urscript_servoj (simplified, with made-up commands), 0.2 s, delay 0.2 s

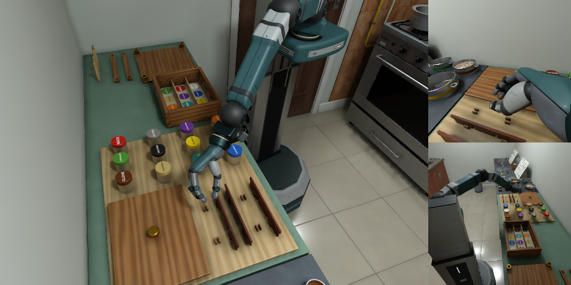R joints 63 70 59 -3 57, 467 -710 119, 66 -18 -73, -26 -97 0, 15, tips 15 32 125, 24 62 126, 6 62 125. Torso joints 750. Base. Camera 865 -939 767, -61 38 -70, 52 86 1
servoj([1.0959, 1.2198, 1.0317, -0.0581, 0.9992])
rq_move(216)
set_thumb([0.015, 0.032, 0.125])
set_index([0.024, 0.062, 0.126])
set_middle([0.006, 0.062, 0.125])
set_torso([0.750])
set_base([0.000, 0.000, 0.0000])

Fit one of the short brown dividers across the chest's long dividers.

servoj([1.0969, 1.2194, 1.0312, -0.0574, 0.9980])
set_base([0.011, 0.000, 0.0476])
